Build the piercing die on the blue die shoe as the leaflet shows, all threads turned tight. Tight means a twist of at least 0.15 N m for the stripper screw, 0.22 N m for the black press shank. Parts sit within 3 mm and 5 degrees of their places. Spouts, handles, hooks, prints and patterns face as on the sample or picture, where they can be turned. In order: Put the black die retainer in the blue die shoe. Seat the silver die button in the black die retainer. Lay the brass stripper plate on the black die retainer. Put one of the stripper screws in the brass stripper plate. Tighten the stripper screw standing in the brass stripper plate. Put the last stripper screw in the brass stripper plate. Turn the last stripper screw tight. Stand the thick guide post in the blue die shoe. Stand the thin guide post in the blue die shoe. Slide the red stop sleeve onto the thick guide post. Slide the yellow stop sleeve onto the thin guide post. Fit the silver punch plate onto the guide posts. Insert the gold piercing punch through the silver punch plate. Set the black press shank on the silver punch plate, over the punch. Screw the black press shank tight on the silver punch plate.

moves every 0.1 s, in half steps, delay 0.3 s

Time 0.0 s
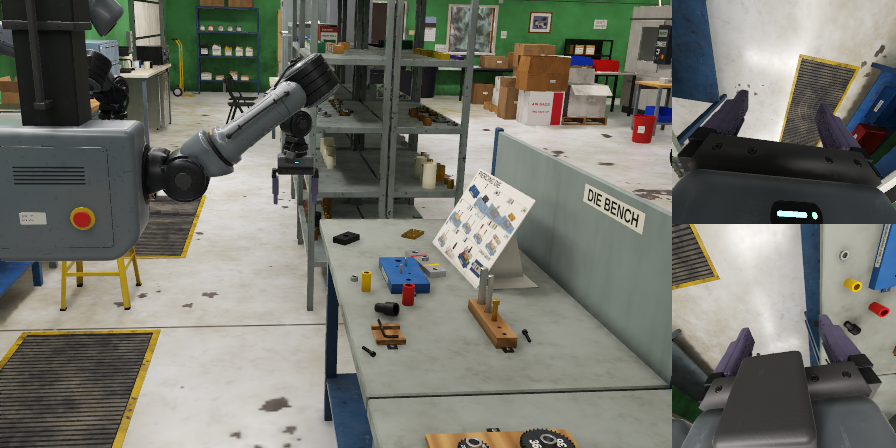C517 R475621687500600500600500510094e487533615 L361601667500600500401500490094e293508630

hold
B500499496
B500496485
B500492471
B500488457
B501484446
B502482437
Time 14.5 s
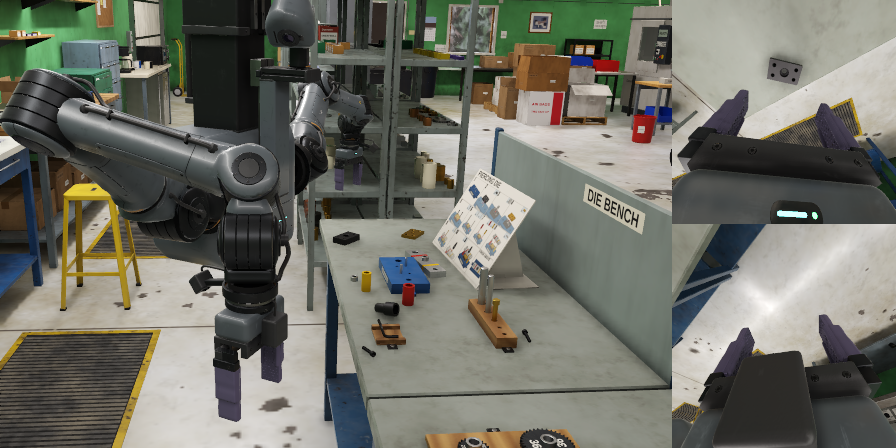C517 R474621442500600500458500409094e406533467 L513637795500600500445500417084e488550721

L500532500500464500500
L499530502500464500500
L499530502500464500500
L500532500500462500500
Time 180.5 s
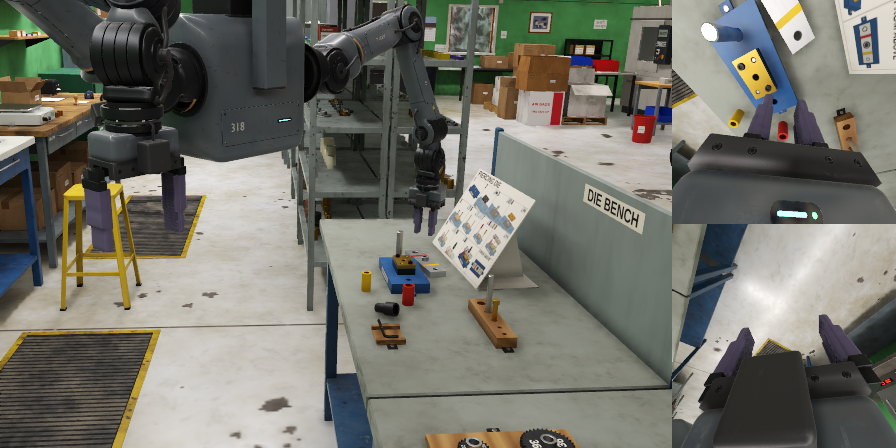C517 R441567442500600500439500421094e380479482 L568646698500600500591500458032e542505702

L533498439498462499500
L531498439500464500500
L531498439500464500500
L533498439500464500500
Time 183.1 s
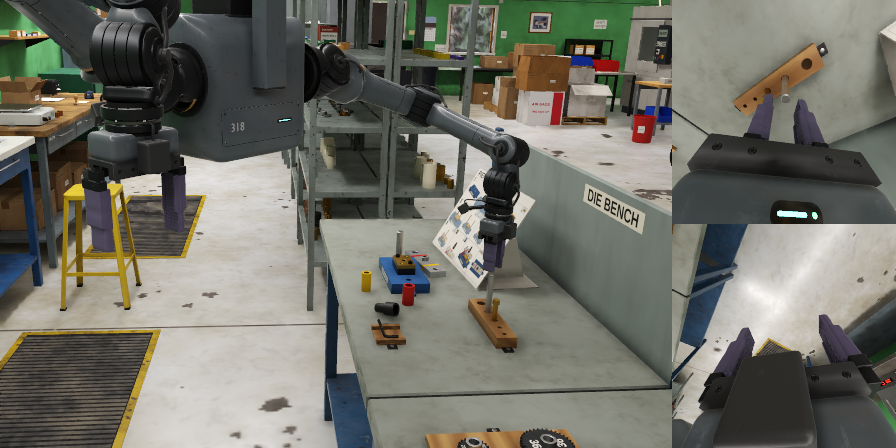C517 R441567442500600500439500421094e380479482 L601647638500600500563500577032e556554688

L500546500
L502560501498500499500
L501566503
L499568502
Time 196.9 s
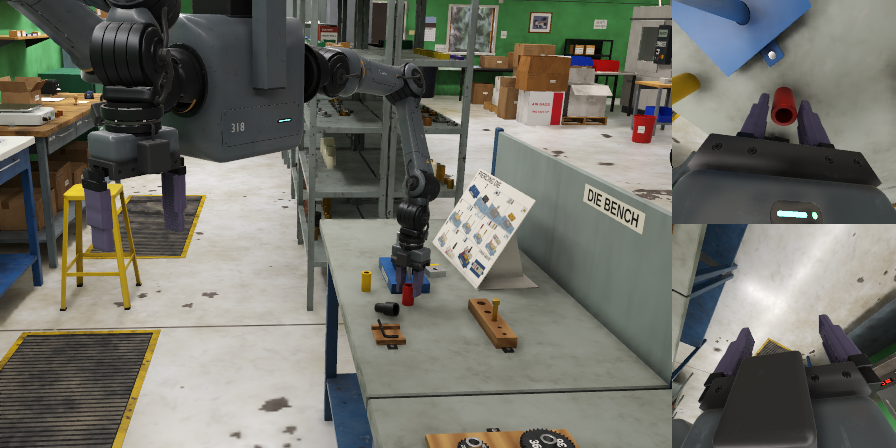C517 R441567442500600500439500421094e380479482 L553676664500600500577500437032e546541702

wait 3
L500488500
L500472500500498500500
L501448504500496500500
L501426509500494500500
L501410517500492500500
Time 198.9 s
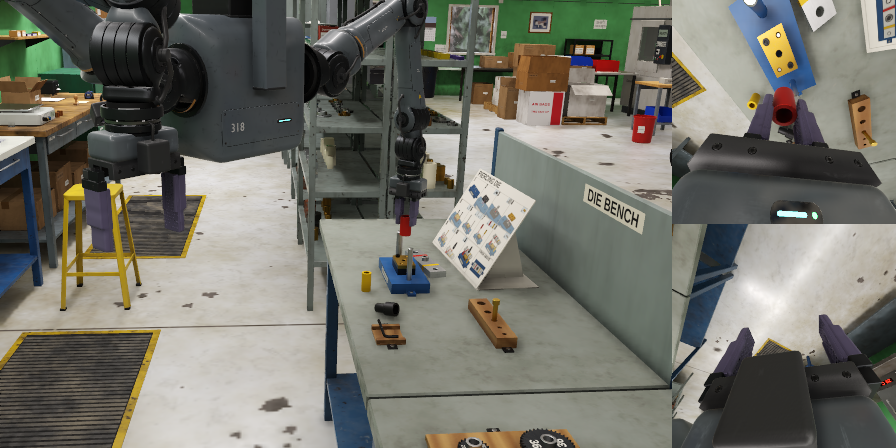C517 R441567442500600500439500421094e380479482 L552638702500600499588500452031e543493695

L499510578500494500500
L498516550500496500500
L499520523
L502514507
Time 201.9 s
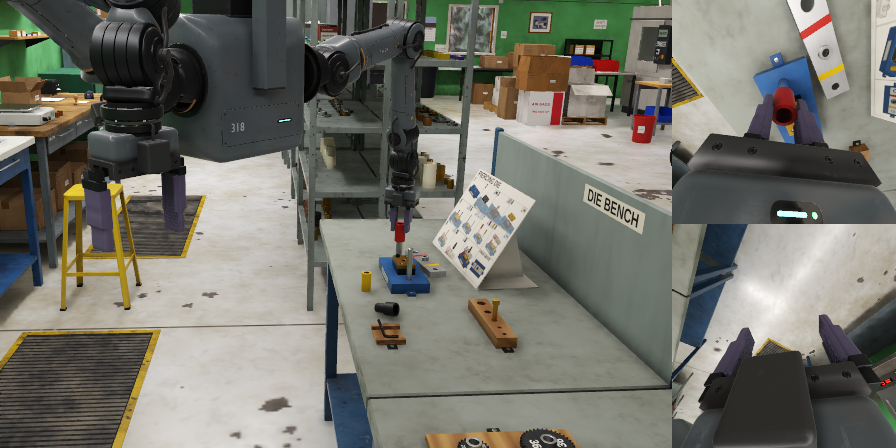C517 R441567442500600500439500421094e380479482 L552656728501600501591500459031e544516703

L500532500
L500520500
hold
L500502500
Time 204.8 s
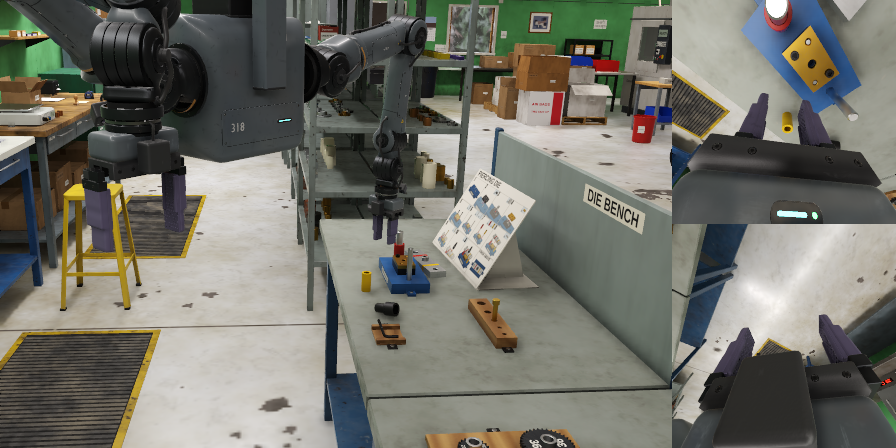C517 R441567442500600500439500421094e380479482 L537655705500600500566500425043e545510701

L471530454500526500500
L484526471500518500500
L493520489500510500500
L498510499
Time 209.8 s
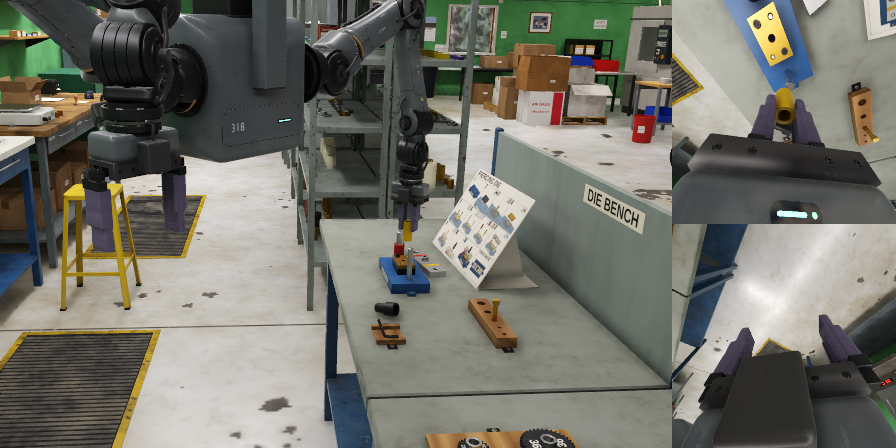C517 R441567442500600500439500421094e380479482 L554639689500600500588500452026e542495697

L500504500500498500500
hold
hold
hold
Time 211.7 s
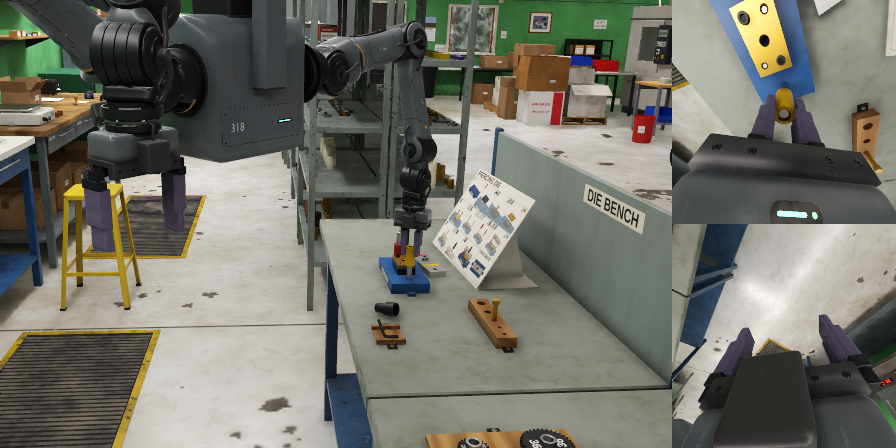C517 R441567442500600500439500421094e380479482 L556659689499600500591500459026e546514702

L502520501
hold
hold
L500502500500500500515
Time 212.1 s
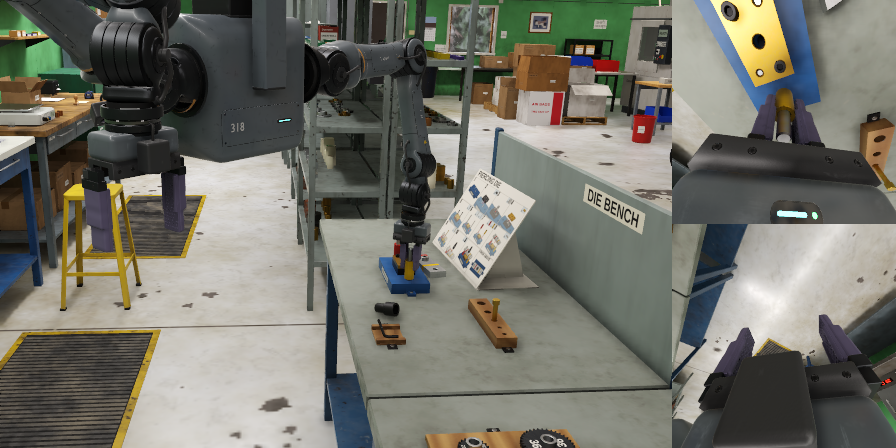C517 R441567442500600500439500421094e380479482 L556668689500600500591500459026e546524703

hold
hold
hold
hold
hold
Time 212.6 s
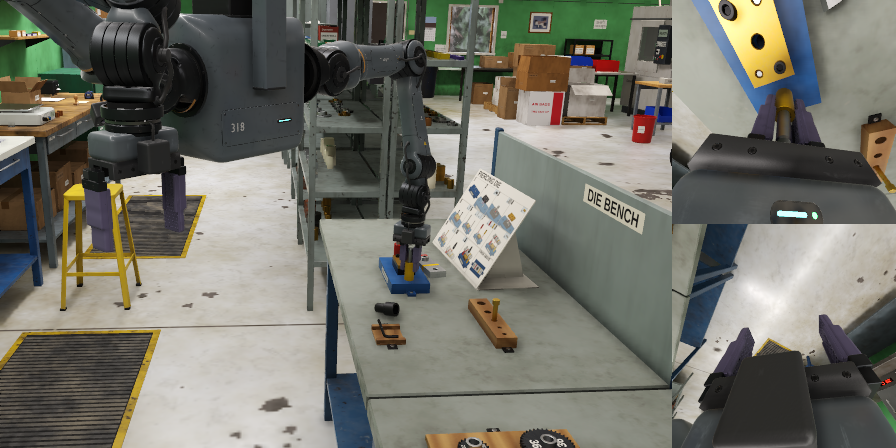C517 R441567442500600500439500421094e380479482 L556669689500600500591500459037e546526703

L500488500
L500472500
L501450503
L501432503
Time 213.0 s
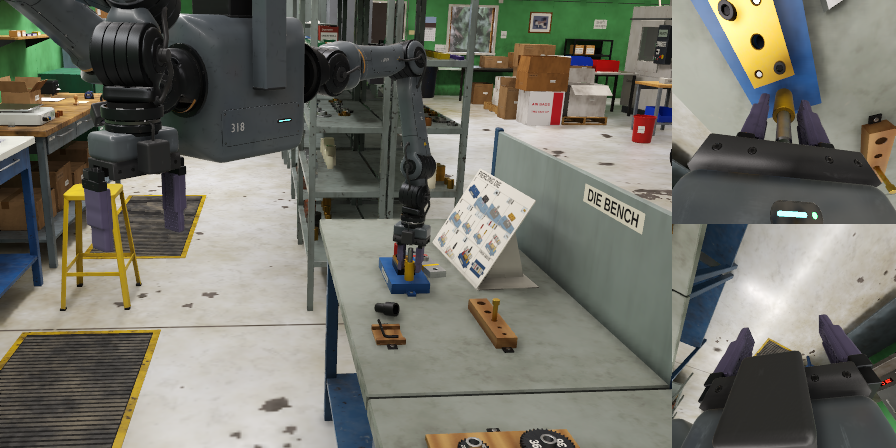C517 R441567442500600500439500421094e380479482 L556669689500600500591500459041e546526703

L504422512503504499500
L511426529505508497500
L523464556508512496500
L532508580508514494500
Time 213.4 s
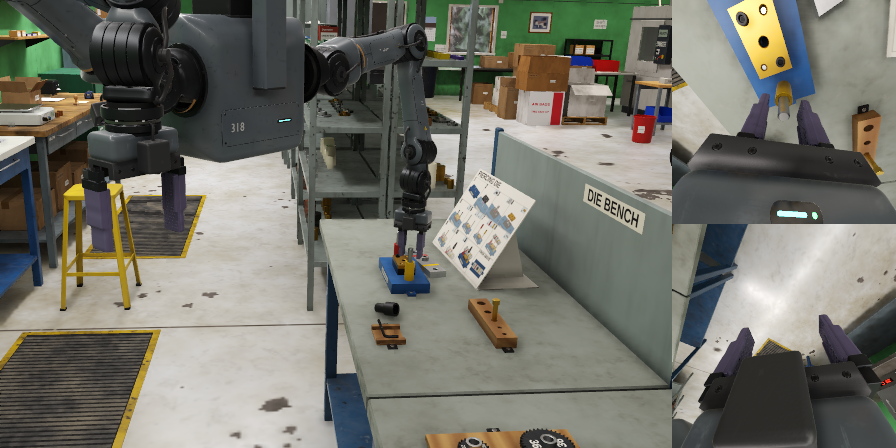C517 R441567442500600500439500421094e380479482 L556657690500600500591500459041e546515702

L534530592510516495500
L536532592511516493500
L539532591511516491500
L537534591511516491500
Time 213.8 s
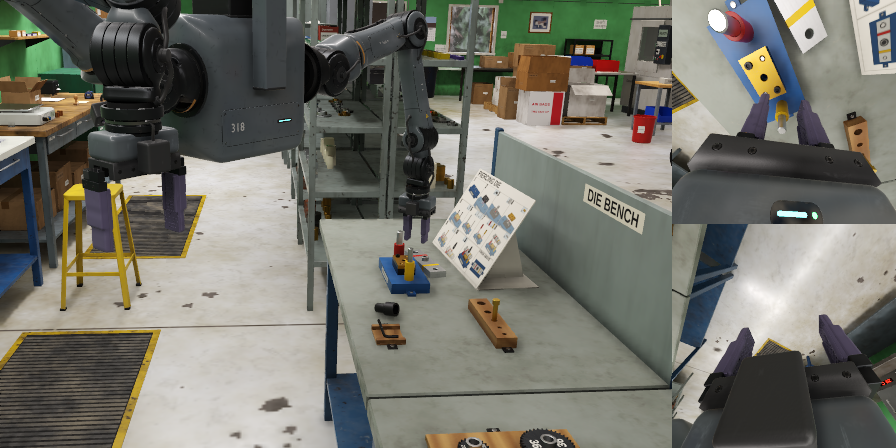C517 R441567442500600500439500421094e380479482 L562653707504600507586500449041e545509700

L537534591511516493500
L536532588511516493500
L531532576509514492500
L523532556507512492500
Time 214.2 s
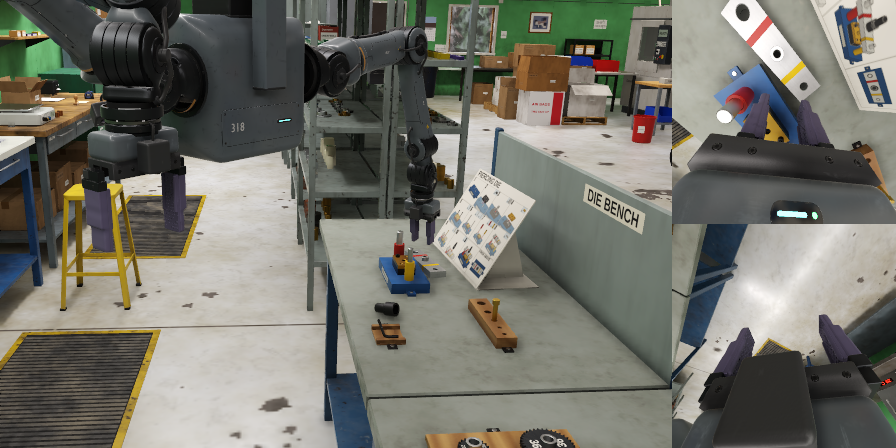C517 R441567442500600500439500421094e380479482 L570659724510599513580500440041e546516702

L514528532506508494500
L508522515503504497500
L503512503501502498500
L500504500
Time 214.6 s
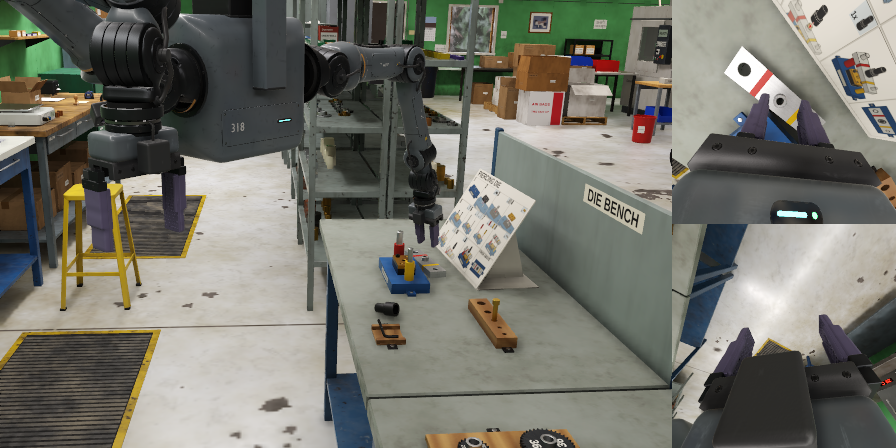C517 R441567442500600500439500421094e380479482 L576666739517597518573500432041e545528704

hold
hold
hold
hold
hold
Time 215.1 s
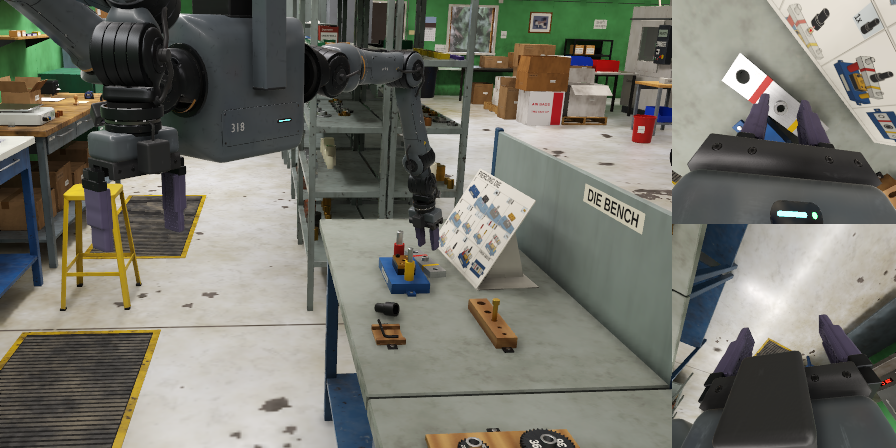C517 R441567442500600500439500421094e380479482 L576669740518597518572500431041e545531704

L500510500
L500520500
L498532499502500501500
L499536502
L500532500
L500520500
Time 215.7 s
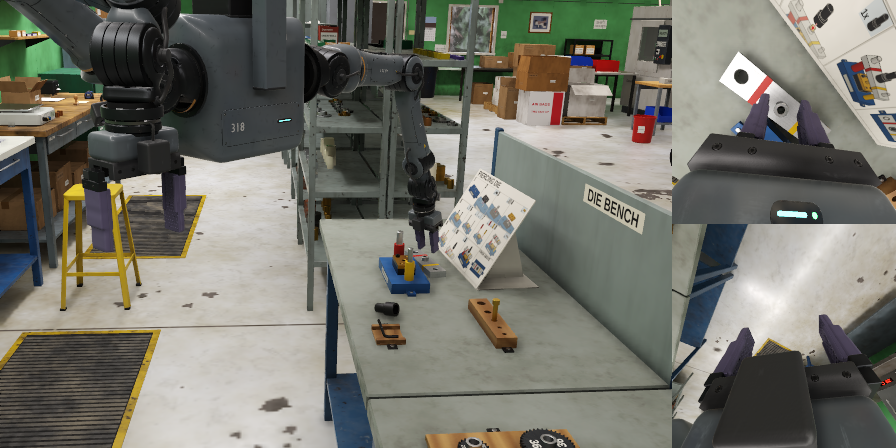C517 R441567442500600500439500421094e380479482 L576672740518597518572500431041e545534704

L500510500
hold
hold
L500498500500500500460
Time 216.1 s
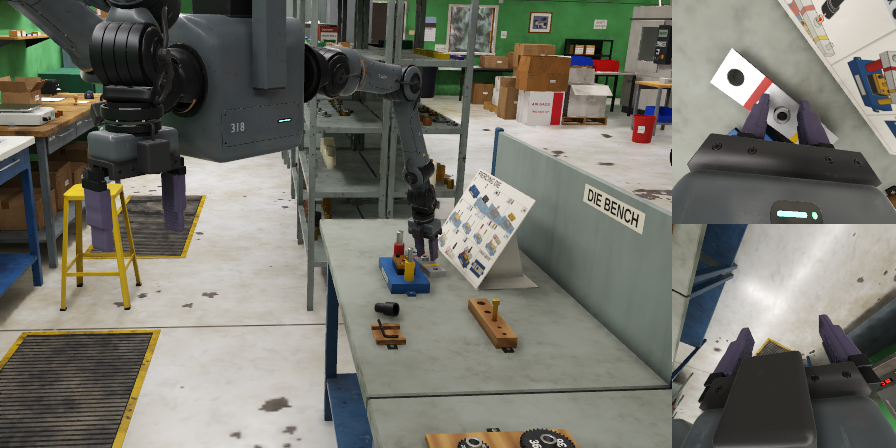C517 R441567442500600500439500421094e380479482 L576678740518597519572500431041e543541704

hold
hold
hold
hold
hold
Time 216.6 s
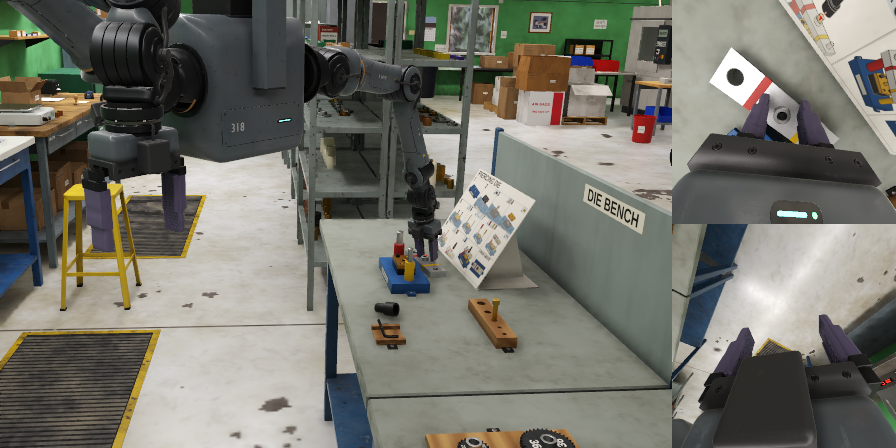C517 R441567442500600500439500421094e380479482 L576678740518597519572500431034e544541704

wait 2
L500488500
L500474500
L503446503
L503420503
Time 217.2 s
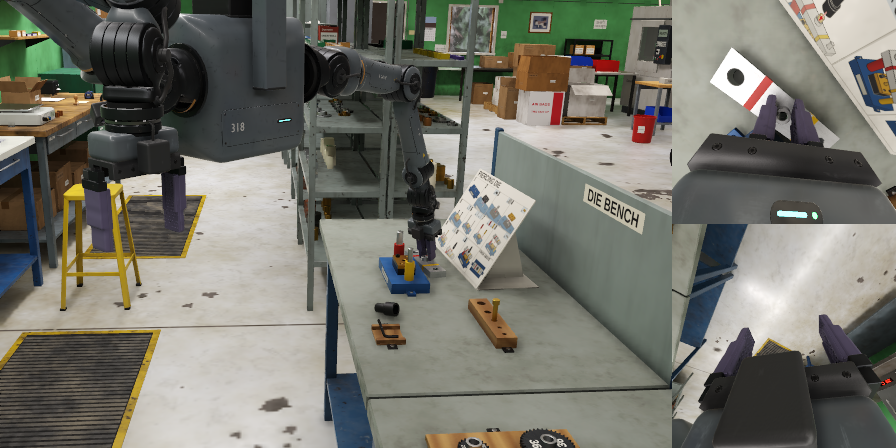C517 R441567442500600500439500421094e380479482 L576678740518597519572500431024e544541704

L503410503
L502416501
L500440500
L500462500
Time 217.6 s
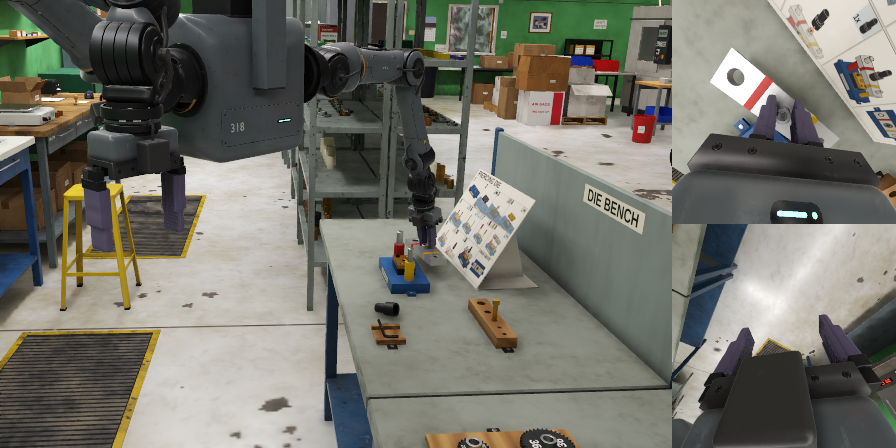C517 R441567442500600500439500421094e380479482 L576663740518597519572500431024e546525703

L500482500
hold
hold
hold
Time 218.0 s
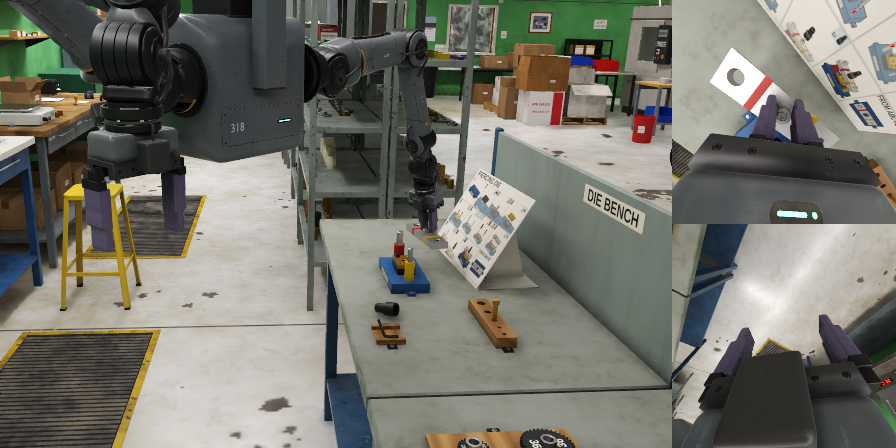C517 R441567442500600500439500421094e380479482 L576654740518597519572500431024e546517702

hold
R500496500 L501490503
R500484500e500484500 L501478503e497480503
R502468501e500466500 L502464501e497464503
R502456501e500456500 L503452499e498452499
R501452503e499456502 L500448500e501448498
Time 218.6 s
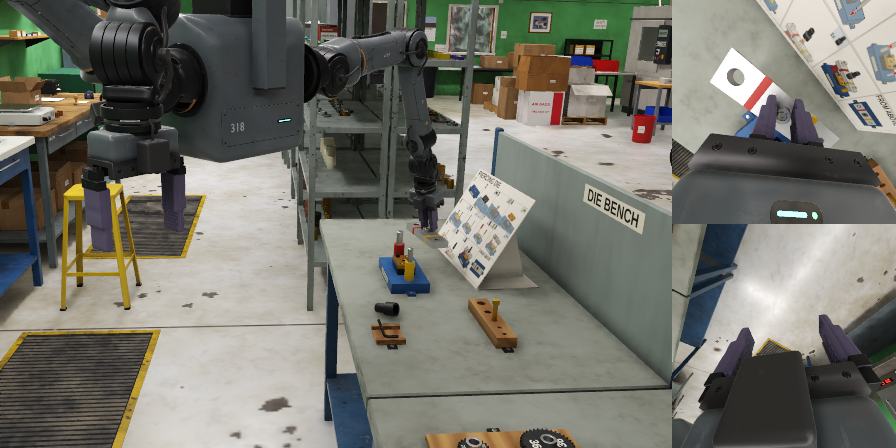C517 R441567442500600500439500421094e380479482 L576654740518597519572500431024e546517702

R500452500e499456502 L499446502e501448498
R500458500e500458500 L499454502e500454500
R500460500e500458500 L500456500e500458500
R502464501e501460498 L500458500e500460500
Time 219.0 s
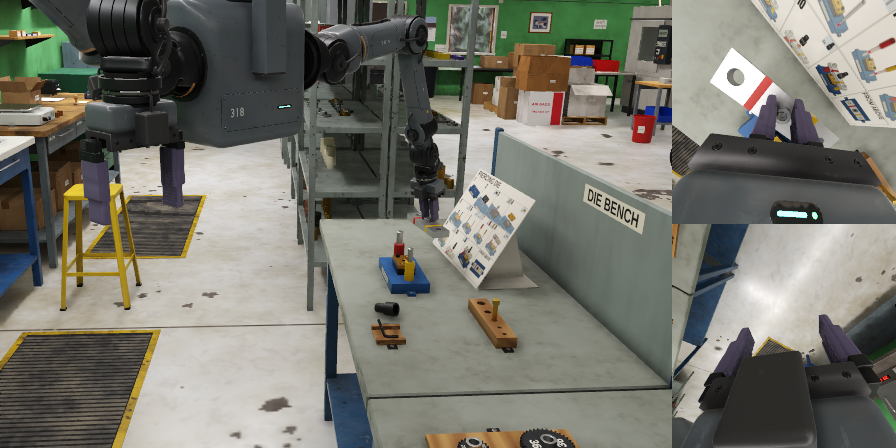C517 R441556442500600500439500421094e380468483 L576643740518597519572500431024e546505702

R502472501e499464496 L502468501e499468502
hold
hold
L500494500
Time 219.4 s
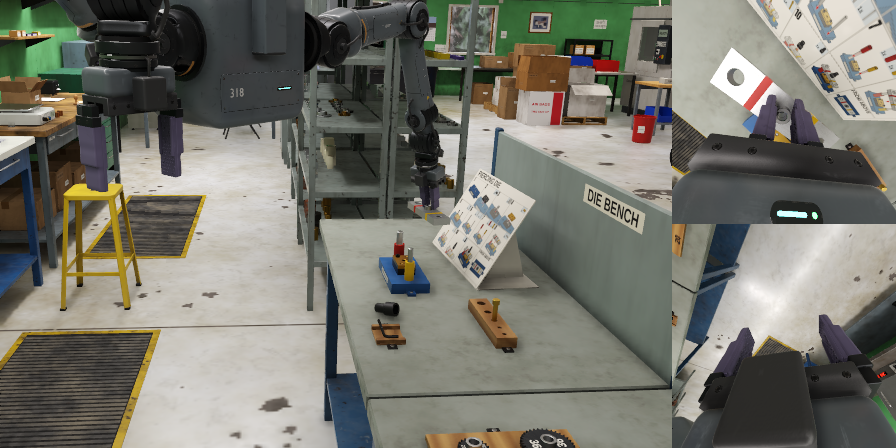C517 R441547442500600500439500421094e380459482 L576634740518597519572500431024e546497702

hold
hold
L492498491500502500500
L484500478500504500500
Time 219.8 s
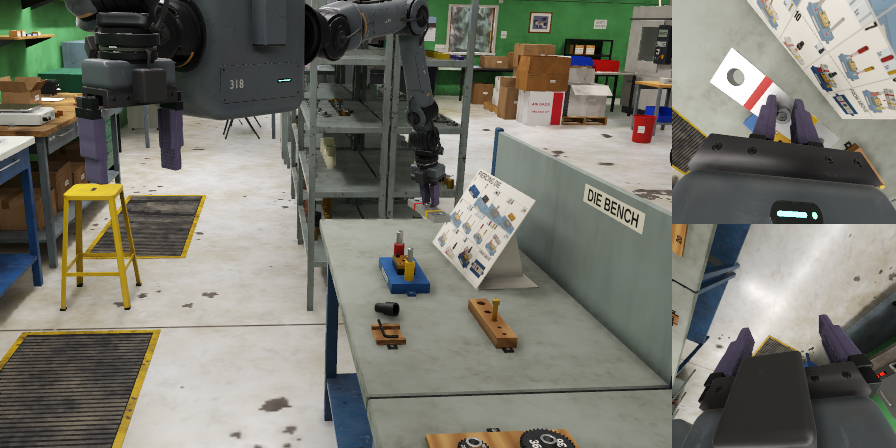C517 R441547442500600500439500421094e380459482 L576634740518597519572500431024e546497702

L470506456500508500500
L460510438498512499500
L447514421498514499500
L442514415500514500500
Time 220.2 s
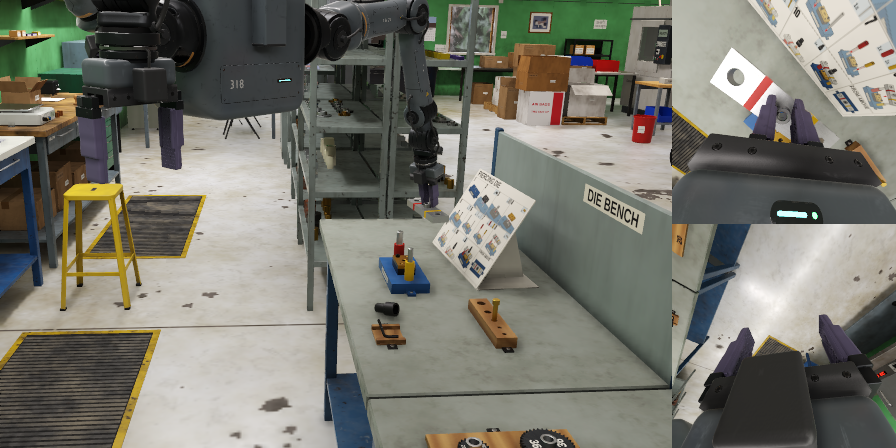C517 R441547442500600500439500421094e380459482 L574634737518597519571500430024e546496702

L447516419499514502500
L455518432499512502500
L470520458500508500500
L486522480498506499500
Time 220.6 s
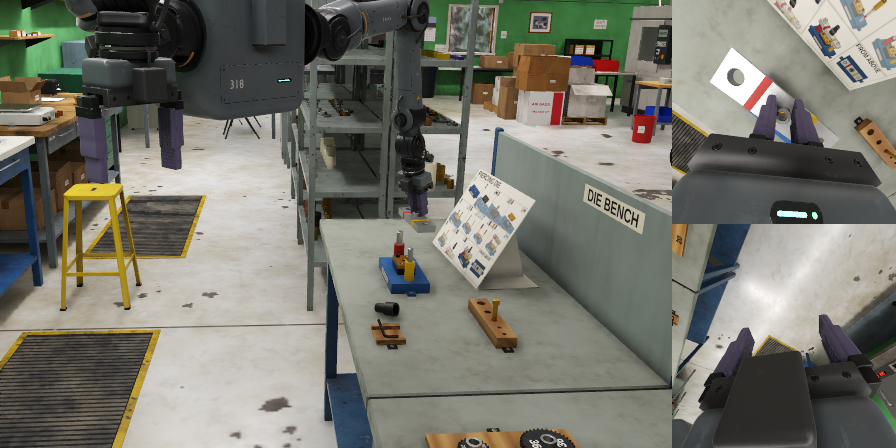C517 R441547442500600500439500421094e380459482 L562638719521596517563500422024e546495702

L497512495
hold
hold
hold
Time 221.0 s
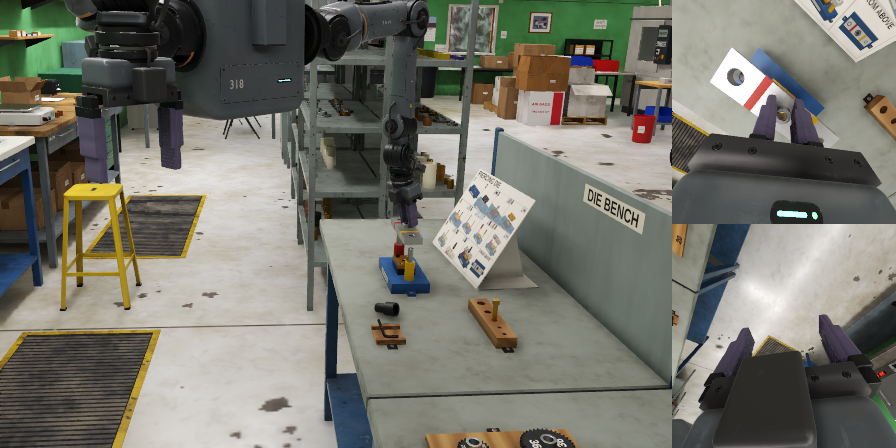C517 R441547442500600500439500421094e380459482 L557643711522596515558500419024e546500703

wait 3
L500502500501500503500
L500510500
L500512500499500502500
L499512502
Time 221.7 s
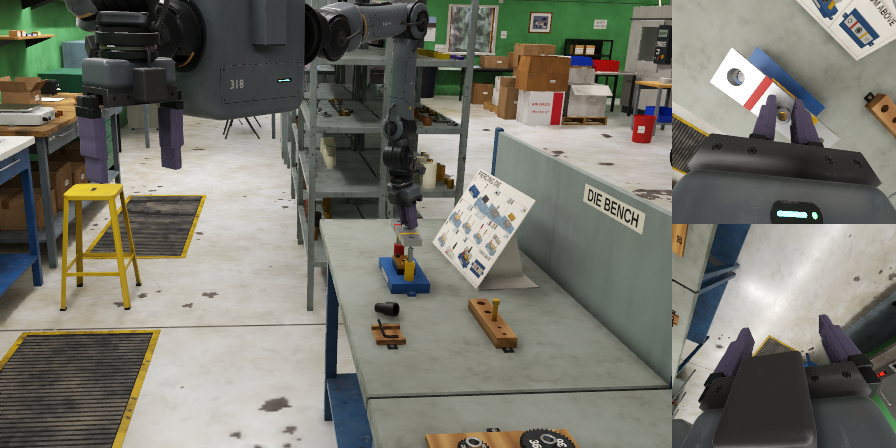C517 R441547442500600500439500421094e380459482 L557644711521597515558501419024e546500703

L501516503
L500522500
L500530500
L500534500
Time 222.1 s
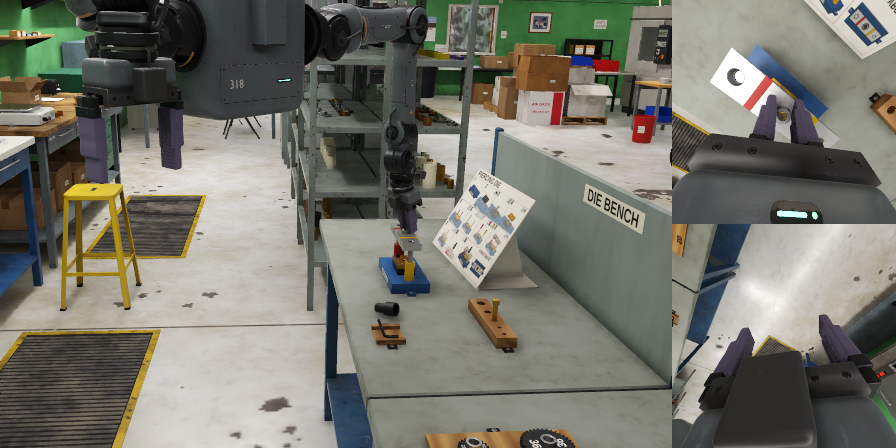C517 R441547442500600500439500421094e380459482 L557647711520597515558501419024e546503703

L500528500
L499516502
L501504503
hold
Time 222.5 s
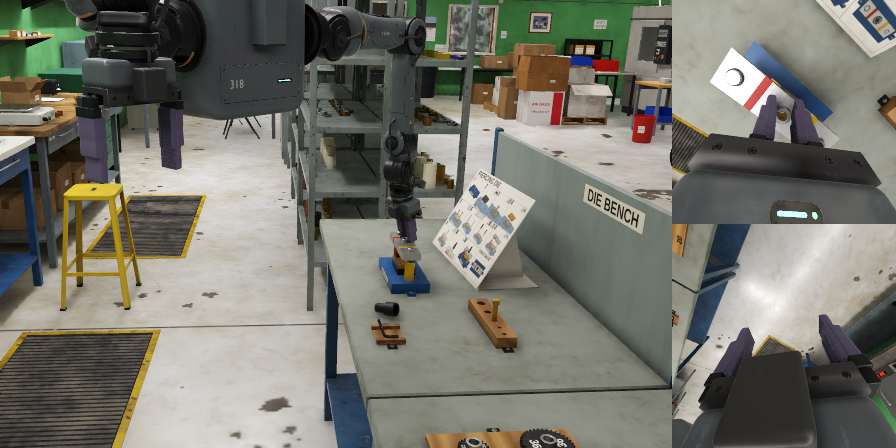C517 R441547442500600500439500421094e380459482 L557655711520597515558501419024e545510704

hold
L500500500500500500514
hold
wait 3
L500500500
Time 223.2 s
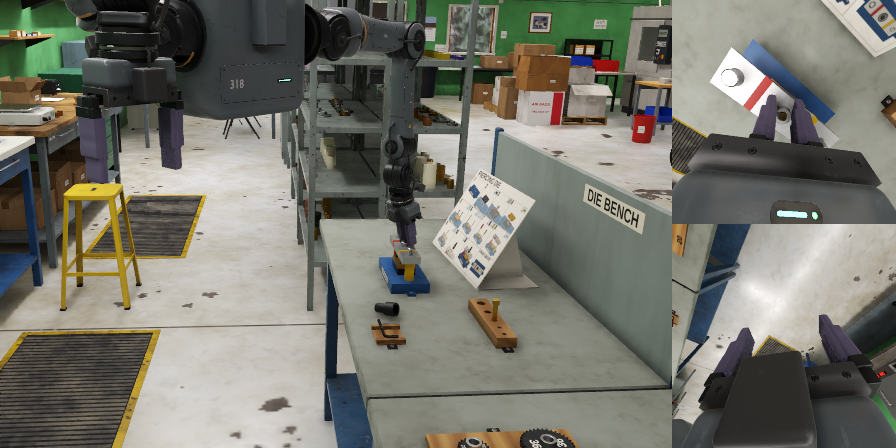C517 R441547442500600500439500421094e380459482 L557656711520597515558501419024e545513704

hold
hold
L500488500
L501474498500502500496
L509464486499510502500
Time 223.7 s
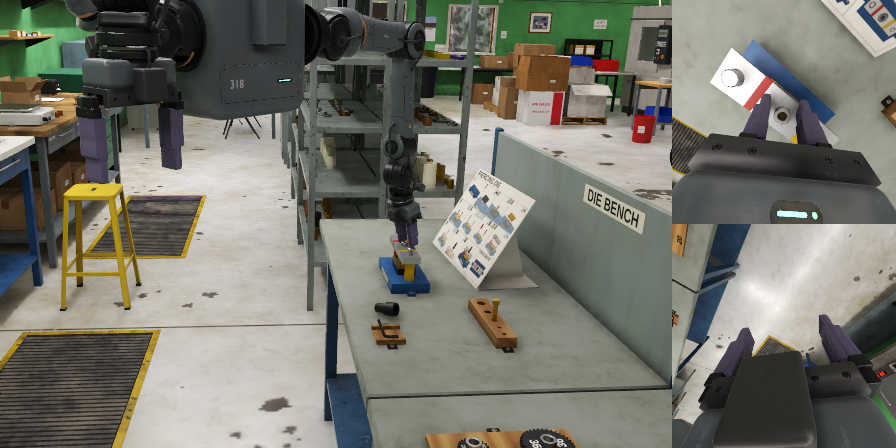C517 R441547442500600500439500421094e380459482 L557656711520597515558501419038e545513704

L517464468499518504500
L530476443496526505500
L538494424496532505500
L546504414498536506500
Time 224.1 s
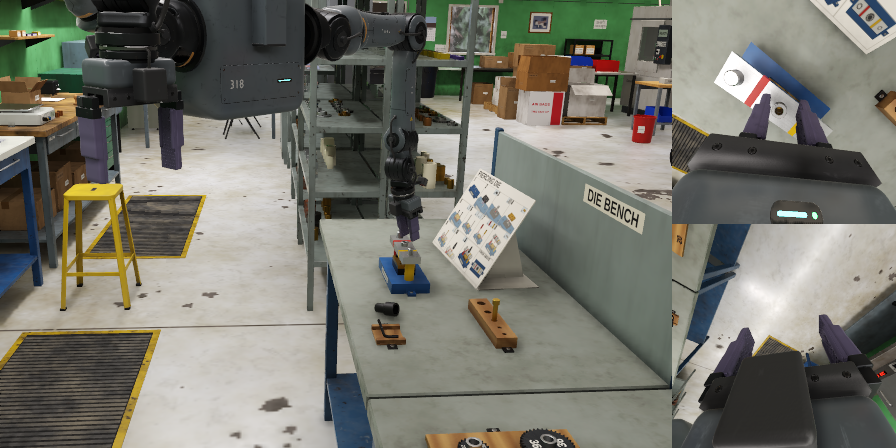C517 R441547442500600500439500421094e380459482 L558651709520597514554501416035e545508704

L547506410497536508500
L547504410497536508500
L547504412497536508500
L547506412497536508500
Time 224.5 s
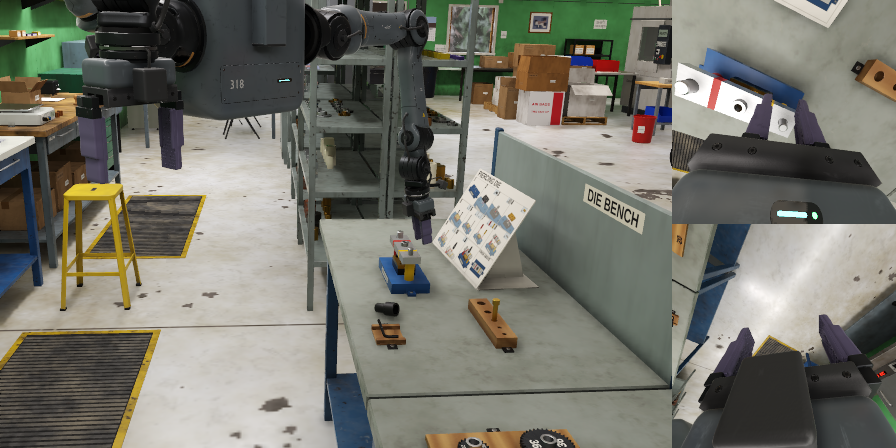C517 R441547442500600500439500421094e380459482 L568649690518598506528501404034e546507703

L547506412500536506500
L545506412500536506500
L547504412500536506500
L546504414502536507500
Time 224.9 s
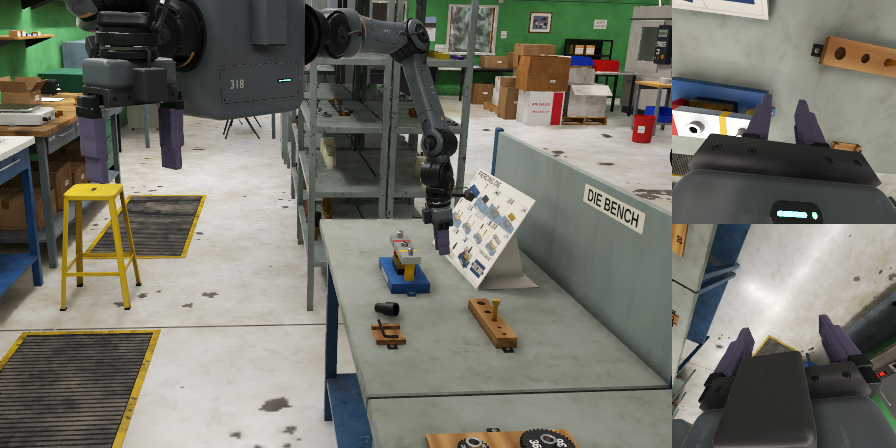C517 R441547442500600500439500421094e380459482 L577650673514599501504500400034e547513702

L546506414502536507500
L545506412502536507500
L544504414502536507500
L545504416504534508500
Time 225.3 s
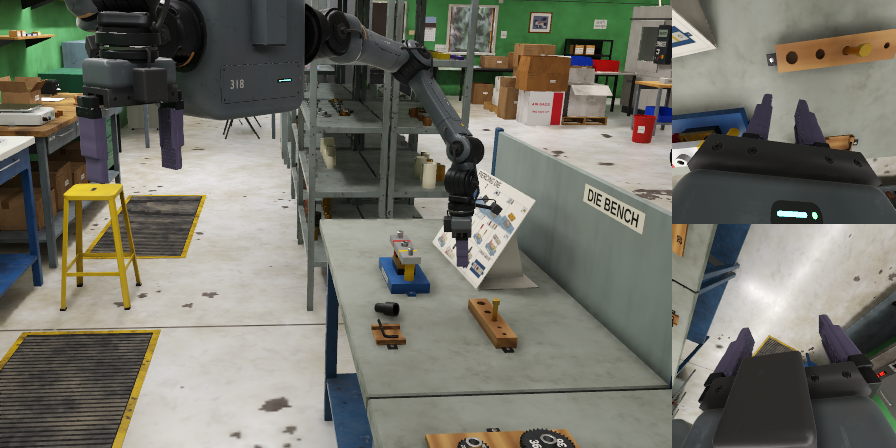C517 R441547442500600500439500421094e380459482 L587651654509600498476501403034e549527698

L544506420504534506500
L536512432503530505500
L527518452503524503500
L516518472501516503500
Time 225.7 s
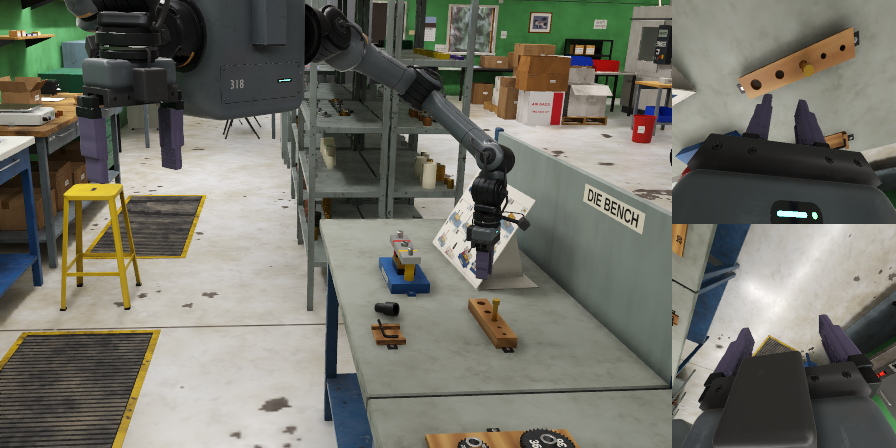C517 R441547442500600500439500421094e380459482 L597652635503600499451500413034e554542686

L507516485502510501500
L501510498
L500504500
hold
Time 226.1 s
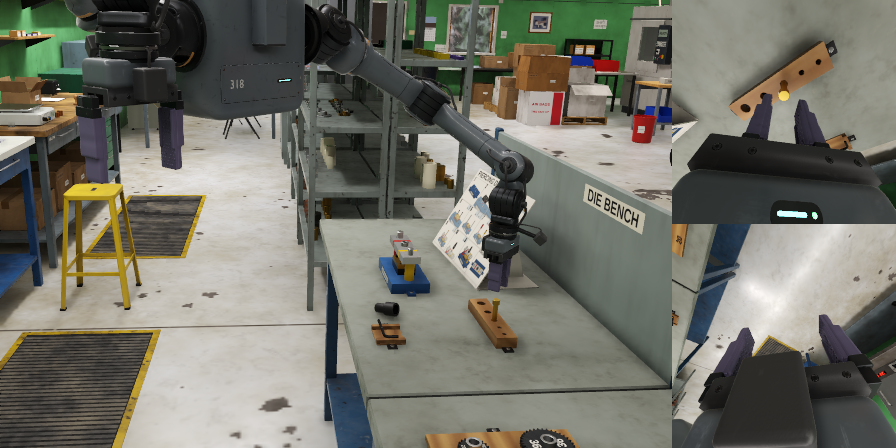C517 R441547442500600500439500421094e380459482 L602656626500600500438500422034e558550673

hold
hold
hold
hold
L500510500
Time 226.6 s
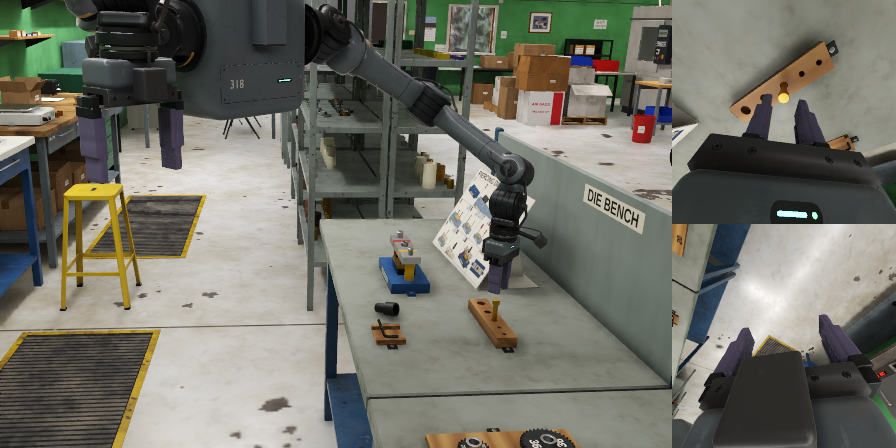C517 R441547442500600500439500421094e380459482 L603657625500600501437501423034e558550671

L500520500497500501500
L497532501
L497536501
L498530499
L500520500
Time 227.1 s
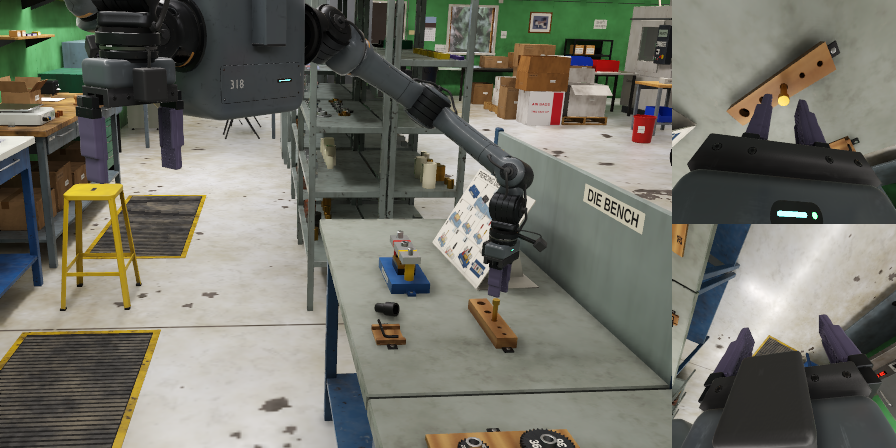C517 R441547442500600500439500421094e380459482 L603660626500600499437499422034e558551670

L500510500
hold
hold
L502500501500500500466
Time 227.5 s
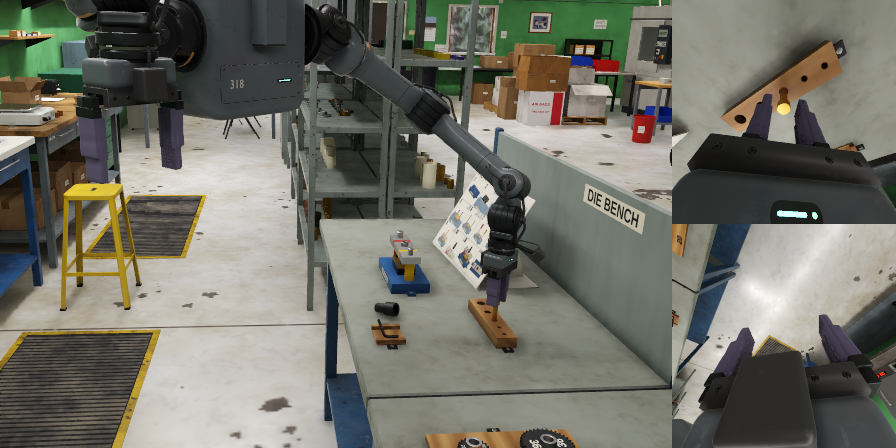C517 R441547442500600500439500421094e380459482 L602666626499600499437499422034e557555667

hold
hold
hold
hold
hold
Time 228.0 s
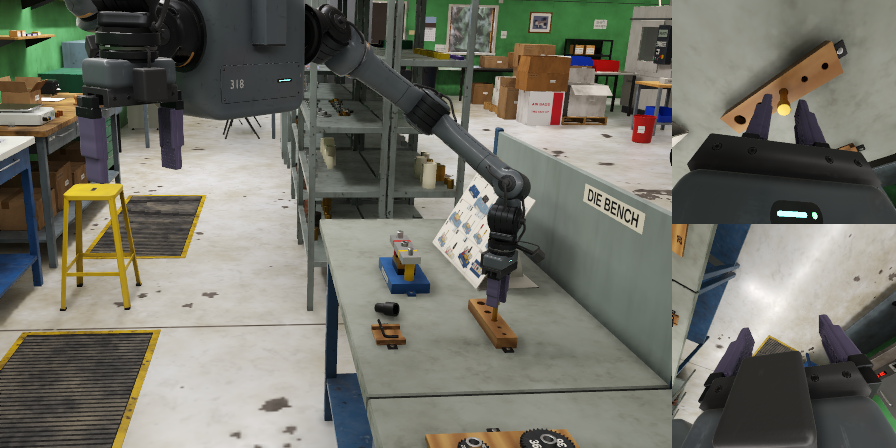C517 R441547442500600500439500421094e380459482 L602666626500600499437499423034e558555667

hold
hold
L500486500
L499470502
L496448511500506500500
